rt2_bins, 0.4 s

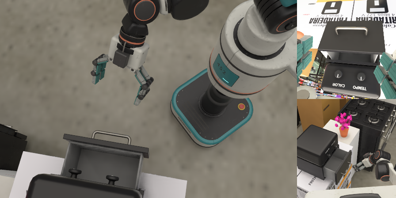R 570 -67 1258, 53 27 -80, -45 89 0, 120. Camera 639 192 1968, -16 -25 -95, -82 58 -1

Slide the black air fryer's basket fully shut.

0 156 139 80 149 87 159 0
